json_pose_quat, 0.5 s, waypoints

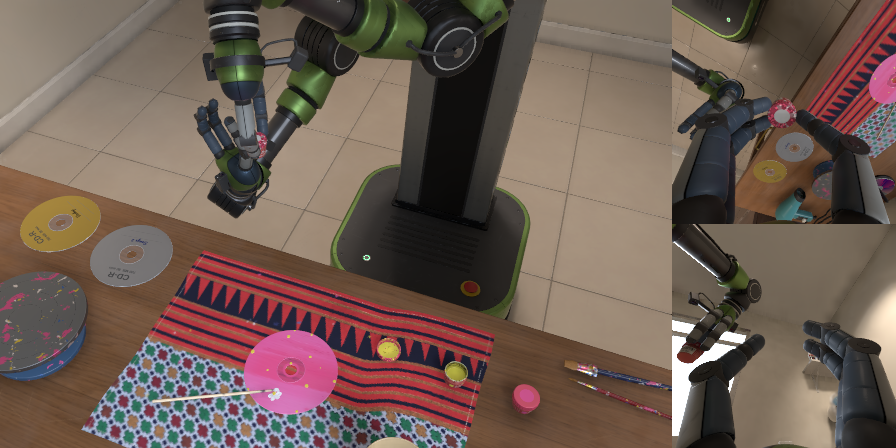R 434 -316 96, 8 -14 99, -42 -90 -9, 42, tips 0 -30 145, 12 29 147, -12 29 147. L 539 -196 170, -3 5 -100, 90 43 0, 25, tips 0 21 145, 12 -22 147, -12 -21 147. Camera 1110 140 702, -64 -24 -73, -36 93 1
{"right": {"position": [0.434, -0.316, 0.096], "rotation": [0.214, 0.056, -0.060, 0.973], "gripper": 0.042, "thumb": [0.000, -0.030, 0.145], "index": [0.012, 0.029, 0.147], "middle": [-0.012, 0.029, 0.147]}, "left": {"position": [0.539, -0.196, 0.170], "rotation": [0.026, -0.534, -0.845, -0.014], "gripper": 0.025, "thumb": [0.000, 0.021, 0.145], "index": [0.012, -0.022, 0.147], "middle": [-0.012, -0.021, 0.147]}}

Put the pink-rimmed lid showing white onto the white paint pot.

{"right": {"position": [0.438, -0.320, 0.093], "rotation": [0.209, 0.067, -0.074, 0.973], "index": [0.012, 0.028, 0.147]}, "left": {"position": [0.458, -0.312, 0.154], "rotation": [0.077, -0.458, -0.885, -0.026], "gripper": 0.009, "thumb": [0.000, 0.014, 0.143], "index": [0.012, -0.018, 0.146], "middle": [-0.012, -0.014, 0.145]}}
